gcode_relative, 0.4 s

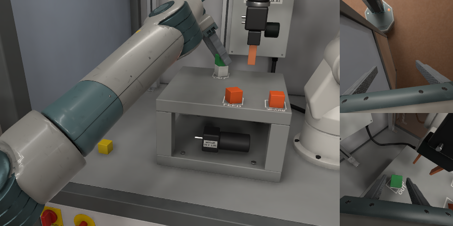R 846 -406 273, 33 -47 -82, -82 -58 0, 66. L 623 239 390, 0 0 -100, 0 100 0, 128. Camera -177 -596 537, 85 31 -41, 35 -94 0

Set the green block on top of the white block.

T1 G91 G1 X-32.1 Y35.2 Z34.7
